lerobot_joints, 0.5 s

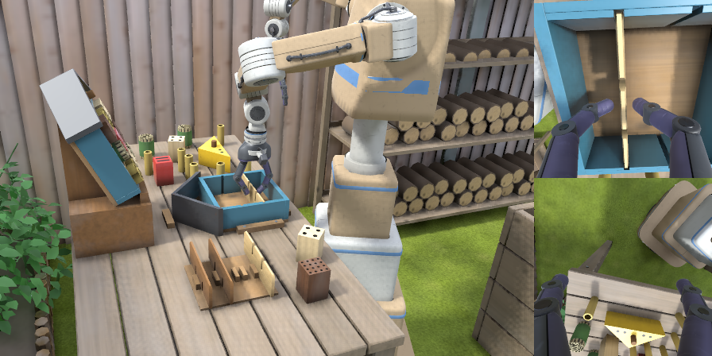R joints 110 52 -125 127 -68 -2 35, 300 -333 192, 0 0 -100, -58 82 0, 126, tips 0 -74 146, 0 74 147. L joints 80 14 -116 96 -63 -13 15, 330 149 62, 1 1 -100, 91 41 1, 22, tips 0 19 146, 0 -19 147. Torso joints 610. Base. Camera 244 1413 715, 3 -90 -44, -100 -6 4
{"right_j1.pos": 110.2, "right_j2.pos": 52.3, "right_j3.pos": -125.1, "right_j4.pos": 126.8, "right_j5.pos": -67.6, "right_j6.pos": -1.6, "right_j7.pos": 35.2, "right_grip.pos": 100, "right_thumb_x.pos": 0.0, "right_thumb_y.pos": -74.4, "right_thumb_z.pos": 146.1, "right_index_x.pos": 0.0, "right_index_y.pos": 73.7, "right_index_z.pos": 146.7, "left_j1.pos": 80.4, "left_j2.pos": 13.7, "left_j3.pos": -115.9, "left_j4.pos": 95.6, "left_j5.pos": -62.9, "left_j6.pos": -12.9, "left_j7.pos": 15.2, "left_grip.pos": 17, "left_thumb_x.pos": 0.0, "left_thumb_y.pos": 19.4, "left_thumb_z.pos": 145.6, "left_index_x.pos": 0.0, "left_index_y.pos": -18.8, "left_index_z.pos": 146.5, "t1.pos": 610.2, "forward.pos": 0.0, "left.pos": 0.0, "turn_left.pos": 0.0}

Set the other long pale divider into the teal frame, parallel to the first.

{"right_j1.pos": 110.5, "right_j2.pos": 52.3, "right_j3.pos": -125.0, "right_j4.pos": 127.0, "right_j5.pos": -67.8, "right_j6.pos": -1.4, "right_j7.pos": 35.4, "right_grip.pos": 100, "right_thumb_x.pos": 0.0, "right_thumb_y.pos": -74.4, "right_thumb_z.pos": 146.1, "right_index_x.pos": 0.0, "right_index_y.pos": 73.6, "right_index_z.pos": 146.8, "left_j1.pos": 89.1, "left_j2.pos": 27.7, "left_j3.pos": -115.3, "left_j4.pos": 111.9, "left_j5.pos": -66.3, "left_j6.pos": -11.0, "left_j7.pos": 16.2, "left_grip.pos": 17, "left_thumb_x.pos": 0.0, "left_thumb_y.pos": 19.5, "left_thumb_z.pos": 145.5, "left_index_x.pos": 0.0, "left_index_y.pos": -18.8, "left_index_z.pos": 146.5, "t1.pos": 608.4, "forward.pos": 0.1, "left.pos": 0.0, "turn_left.pos": 0.0}
